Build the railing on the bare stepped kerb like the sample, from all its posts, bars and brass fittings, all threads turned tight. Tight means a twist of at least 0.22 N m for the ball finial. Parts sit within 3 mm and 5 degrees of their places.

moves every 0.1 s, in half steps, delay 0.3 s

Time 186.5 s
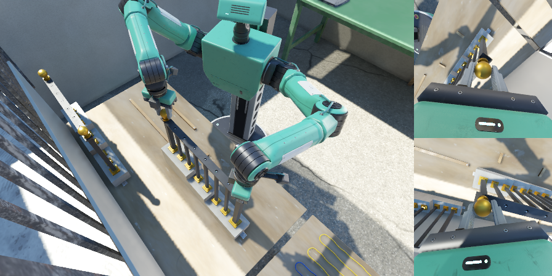C556 R453682395500600501582500443035e430621484 L521682314500600500445500416035e592657367

R499496504500554500500 L500496506500554500500
R500496506500542500500e504502493 L502496504500540500500
R502496504500538500500e490512491 L502496504500538500500
R499496504501536499500 L499496504500536500500
R499496504501542499500 L500496506500542500500
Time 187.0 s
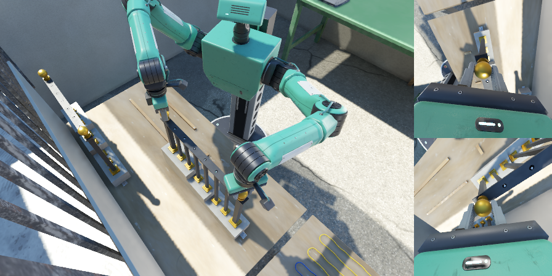C556 R453682395501600501522501402035e431620485 L521682314500600500403500474035e592656368

R502498504500570500500e504502493 L502496504500570500500
R502498504501590501500e491512489 L502496504500588500500
R499498504501564499500 L499496504499562499500
R499498504501522499500
hold
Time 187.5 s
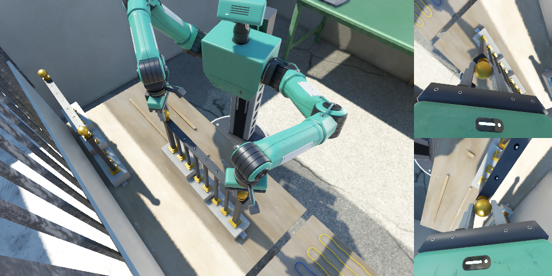C556 R453682395501600500467501406035e431621485 L521682314500600500404500529035e592658367

hold
hold
hold
R500496506501500499510 L499498504500502500510
R499496504501492499500 L499498504500494500500
